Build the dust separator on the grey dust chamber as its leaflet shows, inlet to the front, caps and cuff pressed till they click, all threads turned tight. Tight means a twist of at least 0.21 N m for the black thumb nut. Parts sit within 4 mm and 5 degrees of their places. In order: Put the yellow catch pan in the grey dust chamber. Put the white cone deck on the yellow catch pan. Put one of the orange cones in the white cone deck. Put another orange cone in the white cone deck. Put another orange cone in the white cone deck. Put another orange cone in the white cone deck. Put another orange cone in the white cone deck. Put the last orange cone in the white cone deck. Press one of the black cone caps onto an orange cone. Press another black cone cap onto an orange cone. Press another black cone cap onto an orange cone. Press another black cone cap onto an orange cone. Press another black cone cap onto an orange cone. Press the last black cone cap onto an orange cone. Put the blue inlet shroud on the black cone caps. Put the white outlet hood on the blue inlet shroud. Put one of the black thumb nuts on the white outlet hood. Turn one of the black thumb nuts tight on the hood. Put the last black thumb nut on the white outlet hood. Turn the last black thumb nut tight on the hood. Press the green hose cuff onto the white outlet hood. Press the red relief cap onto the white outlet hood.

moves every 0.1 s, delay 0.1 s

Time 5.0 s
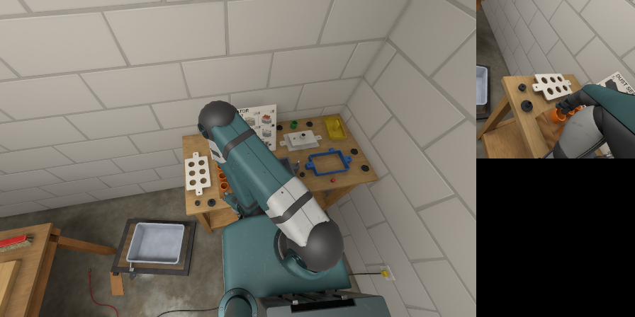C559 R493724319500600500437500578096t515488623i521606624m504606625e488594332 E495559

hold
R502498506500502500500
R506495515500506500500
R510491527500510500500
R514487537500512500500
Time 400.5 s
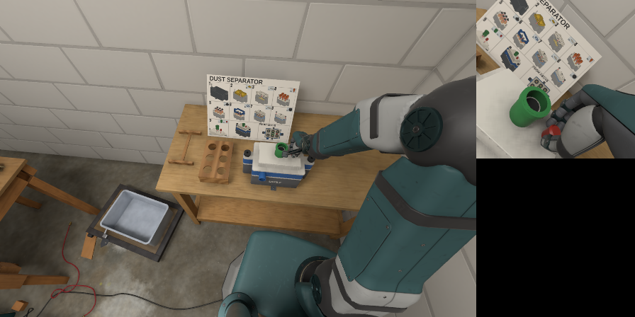C558 R554665359500600501507499600012t515534624i521560625m504563625e552539281 E521558

hold
Rt502523492i499487495m500494498
R500504500
R500500500
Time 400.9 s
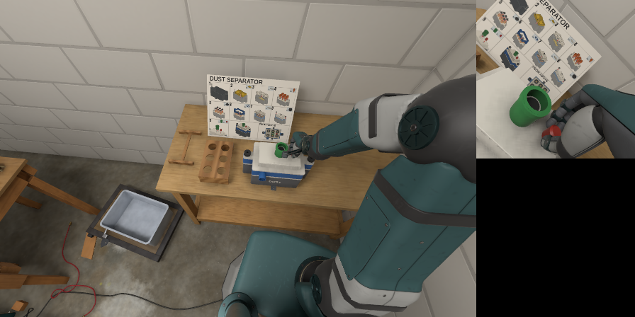C558 R554665359500600501507499600012t515533624i522559624m504562624e553539282 E521558

R499498500
R499496500
R500496500
hold
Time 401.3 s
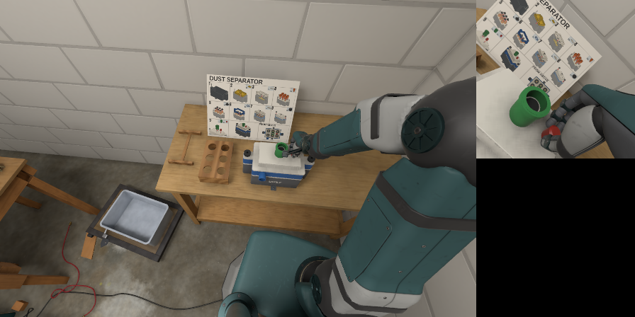C558 R554664358500600500507500600012t515534624i522560625m503563625e552539280 E521558

hold
R500498500
R500500500t502517494i499490496m501494498
Rt501506498i499497499m500498499
Rt500499500i500501500m500501500
Rt500497500i500503500m500503500
Rt500495500i500505500m500505500
R500500500t500492500i500508500m500508500
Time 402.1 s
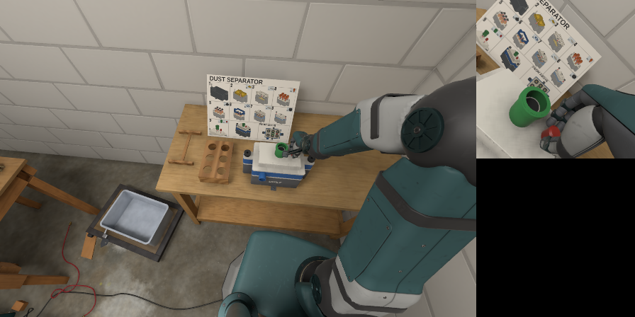C558 R554664359500600501507499600018t515531624i522562625m504565625e552539280 E521558

Rm500505500
Rt500496500i499504500m501502500
Rm501499500
hold
hold
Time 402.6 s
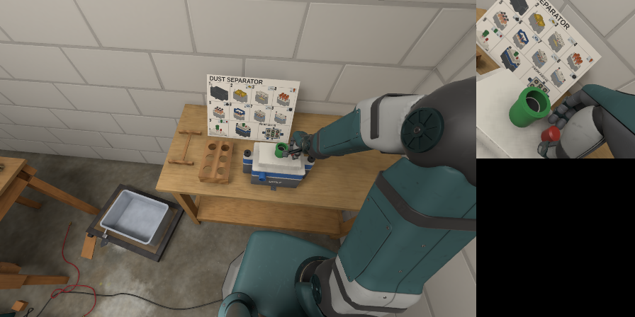C558 R554664359500600501507499600030t515524624i521569625m504570625e552539280 E521558

R500491500
R500479500
R500467498
R500460496
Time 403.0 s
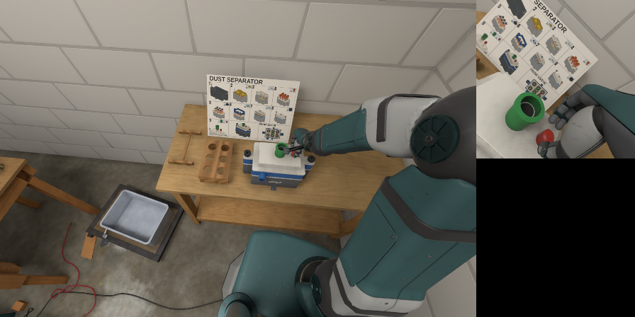C558 R554659359500600501507499600030t515524624i521569625m504569625e552537277 E521558

R500459491
R499463487
R499473488
R500482491
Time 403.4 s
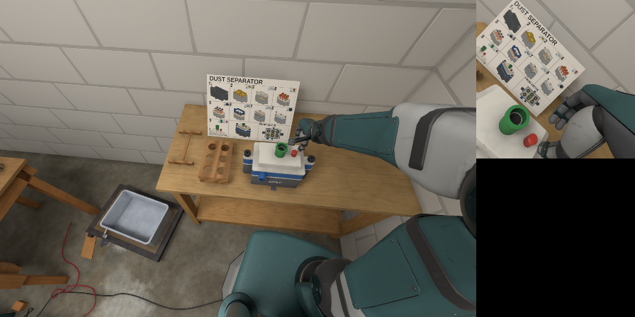C558 R554643355500600501507499600030t515524624i521569625m504569625e551533261 E521558

R500491495
hold
hold
hold
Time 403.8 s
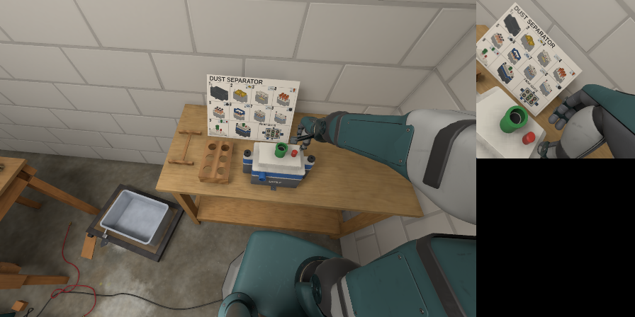C558 R554639353500600501507499600030t515524624i521569625m504569625e551532254 E521558

hold
hold
hold
hold
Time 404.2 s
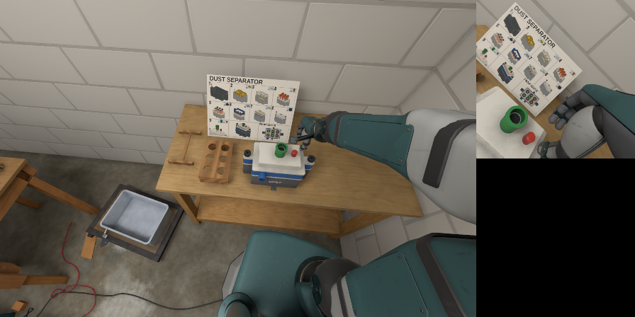C558 R554639353500600500507500600030t515524624i521569625m504569625e551532254 E521558

hold
hold
hold
hold
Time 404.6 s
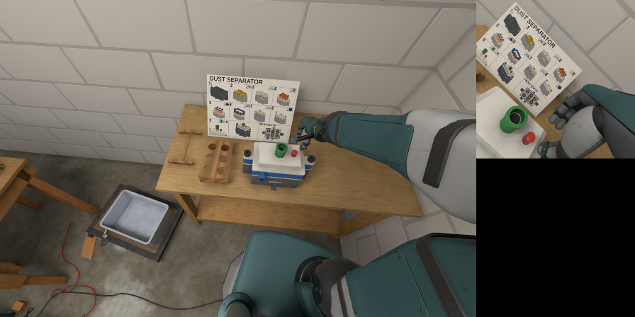C558 R554639353500600500507500600030t515524624i521569625m504569625e551532254 E521558

done
